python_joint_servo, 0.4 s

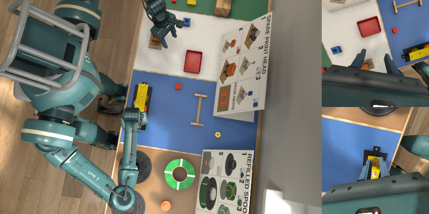R joints 74 33 -100 128 69 -84 -16, 290 -83 63, 0 0 -100, -92 -40 0, 22. L joints 76 84 -79 132 -100 70 20, 379 290 175, 31 -17 -94, -49 -87 -1, 54. Torso joints 372. Base. Camera 424 -274 1368, -3 22 -98, 99 16 1
right.servo_j([1.296, 0.571, -1.738, 2.232, 1.196, -1.473, -0.282])
right.gripper.move(0.022)
left.servo_j([1.321, 1.467, -1.370, 2.312, -1.748, 1.220, 0.349])
left.gripper.move(0.054)
torso.move(0.372)
base.move(0.000, 0.000, 0.000)

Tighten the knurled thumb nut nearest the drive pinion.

right.servo_j([1.176, 0.574, -1.624, 2.229, 1.142, -1.568, 0.579])
right.gripper.move(0.014)
left.servo_j([1.321, 1.467, -1.371, 2.311, -1.748, 1.219, 0.348])
